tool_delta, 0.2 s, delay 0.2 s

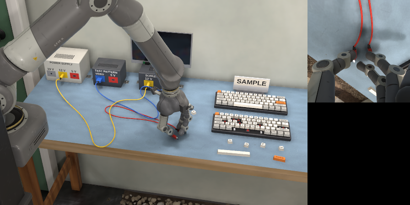R 73 964 1174, 9 99 8, 75 -12 65, 22, tips 0 -18 176, 30 121 160, 0 27 178, -30 6 175. Camera 1822, 0 58 81, 100 0 0

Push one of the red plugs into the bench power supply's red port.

R498483513513500500501t500498501i500500500m500500500r500501500
